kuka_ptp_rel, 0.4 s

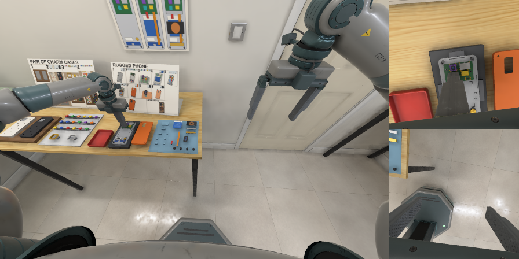R joints 91 46 -59 123 -71 115 -98, 467 -234 1088, 0 0 -100, 0 -100 0, 128. L joints 88 58 -97 91 -92 81 -146, 626 431 842, 0 0 -100, 2 -100 0, 0. Torso joints 657. Base. Camera 134 5 1380, 66 3 -75, 5 -100 0

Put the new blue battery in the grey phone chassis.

R: PTP_REL {A1 -0.05, A2 0.03, A3 -0.01, A4 0.02, A5 -0.05, A6 -0.03, A7 -0.03}
L: PTP_REL {A1 1.92, A2 -4.23, A3 1.05, A4 2.07, A5 0.89, A6 2.71, A7 5.62}
L: GRIP(36.7)
